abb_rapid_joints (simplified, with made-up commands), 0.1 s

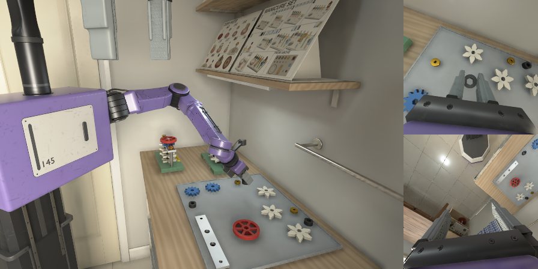R joints 157 -1 16 49 48 -139 67, 509 -165 581, 0 0 -100, 0 100 0, 94. L joints 107 70 48 109 20 82 83, 530 458 106, 40 50 -77, 78 -62 0, 28. Torso joints 834. Base. Camera 702 -416 572, -37 88 -30, 92 39 1
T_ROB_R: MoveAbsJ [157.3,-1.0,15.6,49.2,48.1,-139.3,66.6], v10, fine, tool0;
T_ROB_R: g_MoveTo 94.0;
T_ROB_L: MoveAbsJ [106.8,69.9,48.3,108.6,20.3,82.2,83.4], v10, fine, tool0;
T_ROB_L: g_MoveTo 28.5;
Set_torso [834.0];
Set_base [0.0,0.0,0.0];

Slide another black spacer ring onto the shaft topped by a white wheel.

T_ROB_R: MoveAbsJ [157.4,-1.0,15.6,49.3,48.0,-139.2,66.5], v10, fine, tool0;
T_ROB_L: MoveAbsJ [113.0,85.7,47.3,110.3,20.6,75.3,68.2], v800, fine, tool0;
T_ROB_L: g_MoveTo 0.9;
